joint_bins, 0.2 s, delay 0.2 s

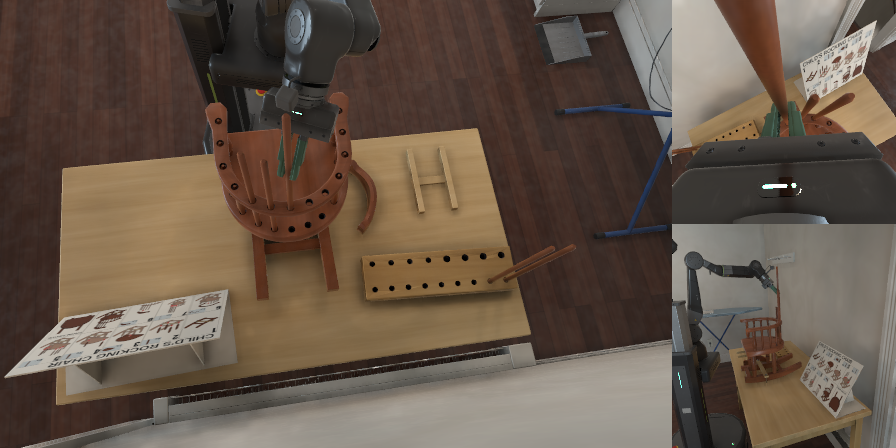R joints 66 17 77 -26 53 43, 166 -568 578, -10 -64 -76, -99 15 0, 10. Torso joints 452. Base. Camera 231 -891 1303, 3 32 -95, 99 12 7

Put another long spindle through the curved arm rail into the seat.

129 132 141 120 113 139 1 128 128 128 128
